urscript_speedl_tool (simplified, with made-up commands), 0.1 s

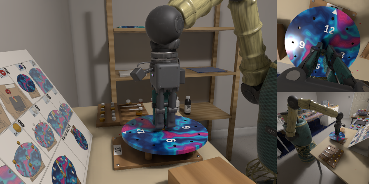R 61 201 493, 1 100 1, -14 -1 99, 15. Camera 284, -1 25 97, 100 2 0

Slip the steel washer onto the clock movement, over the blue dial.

speedl(in_tool([0.006, 0.006, 0.019, 0.00, 0.00, 0.00]), a=5)
rq_move(223)
